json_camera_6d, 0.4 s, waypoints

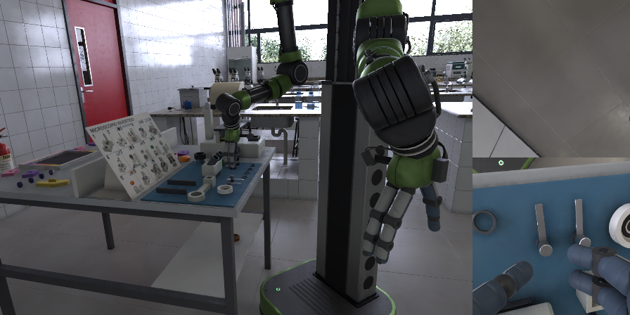R -17 26 1265, -3 100 7, -27 6 -96, 28, tips 0 -24 145, 12 22 147, -12 21 146. L 267 122 500, 4 96 27, 87 -17 47, 126, tips 0 75 145, 12 -74 147, -12 -74 147. Base. Camera 438, -4 -96 -27
{"right": {"position": [-0.017, 0.026, 1.265], "rotation": [0.963, 0.049, -0.267, -0.269, 0.058, -0.961], "gripper": 0.028, "thumb": [0.000, -0.024, 0.145], "index": [0.012, 0.022, 0.147], "middle": [-0.012, 0.021, 0.146]}, "left": {"position": [0.267, 0.122, 0.500], "rotation": [-0.496, -0.216, 0.841, 0.868, -0.169, 0.468], "gripper": 0.126, "thumb": [0.000, 0.075, 0.145], "index": [0.012, -0.074, 0.147], "middle": [-0.012, -0.074, 0.147]}, "base": [0.000, 0.000, 0.000]}

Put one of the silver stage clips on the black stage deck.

{"right": {"position": [-0.018, 0.043, 1.269], "rotation": [0.964, 0.035, -0.262, -0.264, 0.061, -0.963], "gripper": 0.020, "thumb": [0.000, -0.020, 0.145], "index": [0.012, 0.017, 0.147], "middle": [-0.012, 0.017, 0.146]}, "left": {"position": [0.267, 0.122, 0.500], "rotation": [-0.496, -0.216, 0.841, 0.868, -0.170, 0.468], "gripper": 0.126, "thumb": [0.000, 0.075, 0.145], "index": [0.012, -0.074, 0.147], "middle": [-0.012, -0.074, 0.147]}, "base": [0.000, 0.000, 0.000]}
